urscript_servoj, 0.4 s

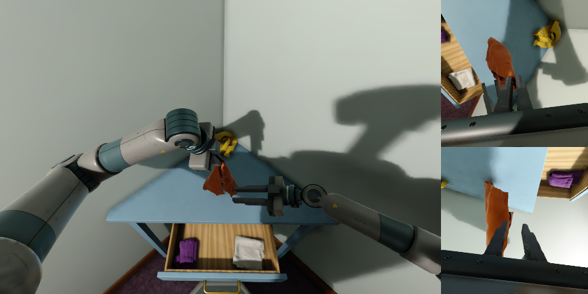R joints 20 49 -56 113 -81 28 -62, 463 -64 949, 21 90 -37, -98 22 0, 34. L joints 54 24 -61 128 -131 100 -15, 523 6 1080, 33 -29 -90, 92 -10 37, 9. Torso joints 874. Base. Head 0 49. Camera 133 -2 1597, 66 0 -75, 0 -100 0
servoj([0.3447, 0.8591, -0.9687, 1.9703, -1.4172, 0.4824, -1.0781]) # right
rq_move(187) # right
servoj([0.9438, 0.4132, -1.0731, 2.2330, -2.2826, 1.7389, -0.2637]) # left
rq_move(237) # left
set_torso([0.874])
set_base([0.000, 0.000, 0.0000])
set_head([-0.0003, 0.8480])

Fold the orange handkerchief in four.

servoj([0.3471, 0.7936, -0.9987, 1.9177, -1.4629, 0.4685, -1.0741]) # right
rq_move(186) # right
rq_move(244) # left
set_base([0.000, 0.000, -0.0004])
